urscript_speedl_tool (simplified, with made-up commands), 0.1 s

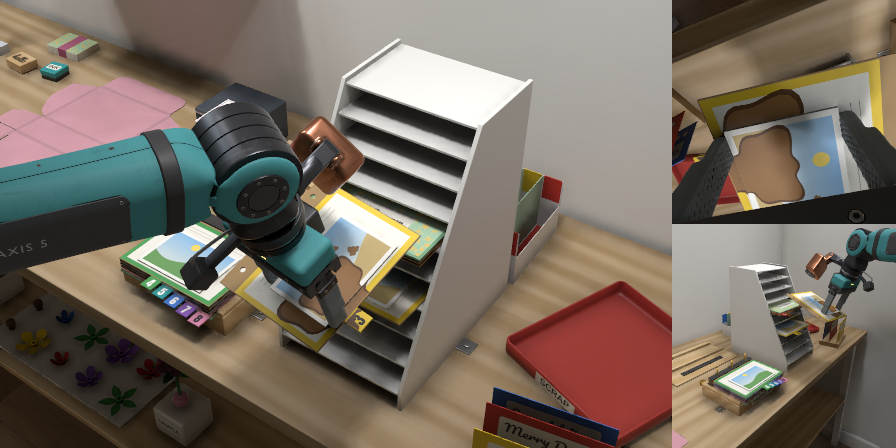R -49 652 704, 18 94 28, -73 -6 68, 83. Base. Camera 884, -1 62 78, 100 2 0

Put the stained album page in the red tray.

speedl(in_tool([-0.068, -0.125, 0.026, -0.14, -0.12, -0.70]), a=5)
rq_move(86)
set_base([0.000, 0.000, 0.00])
